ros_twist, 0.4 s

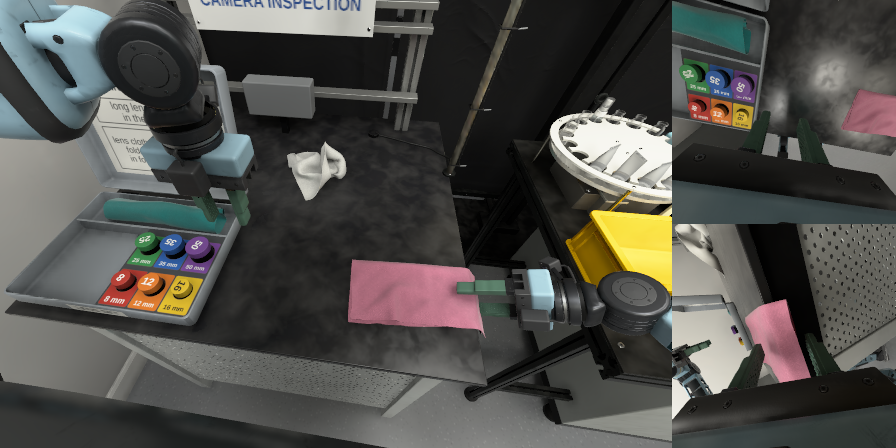R 456 -193 -7, 13 88 -46, -8 -46 -89, 58. L 451 205 164, 0 0 -100, 0 -100 0, 38. Base. Head 8 50. Camera 205 11 463, 64 9 -77, 14 -99 0

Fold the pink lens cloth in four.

right_twist: {linear: {x: 0.002, y: -0.002, z: 0.004}, angular: {x: 0.00, y: -0.02, z: 0.00}}
right_gripper: {position: 0.055}
left_twist: {linear: {x: 0.000, y: 0.000, z: 0.000}, angular: {x: 0.00, y: 0.00, z: 0.00}}
left_gripper: {position: 0.038}
cmd_vel: {linear: {x: 0.000, y: 0.000}, angular: {z: 0.000}}
head: {pan: 0.00, tilt: 0.00}
